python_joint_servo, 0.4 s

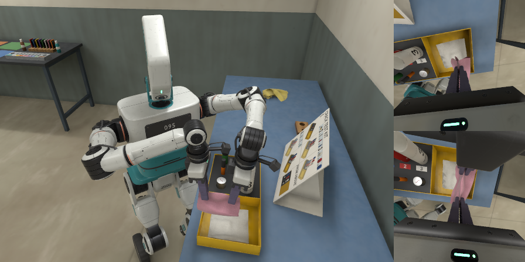R joints 107 15 -80 82 -77 100 -160, 472 -14 191, 8 9 -99, 77 -64 0, 4. L joints 120 9 -112 54 -48 95 92, 531 57 193, -10 -12 -99, 77 -64 0, 4. Torso joints 280. Base. Camera 1014 -324 888, -73 38 -57, 47 88 -1
right.servo_j([1.872, 0.261, -1.391, 1.432, -1.349, 1.747, -2.795])
right.gripper.move(0.004)
left.servo_j([2.092, 0.154, -1.949, 0.949, -0.836, 1.652, 1.605])
left.gripper.move(0.004)
torso.move(0.280)
base.move(0.000, 0.000, 0.000)

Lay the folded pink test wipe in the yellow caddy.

right.servo_j([1.874, 0.265, -1.391, 1.435, -1.348, 1.749, -2.787])
right.gripper.move(0.000)
left.servo_j([2.091, 0.151, -1.949, 0.945, -0.836, 1.653, 1.605])
left.gripper.move(0.001)
base.move(0.003, 0.000, 0.018)
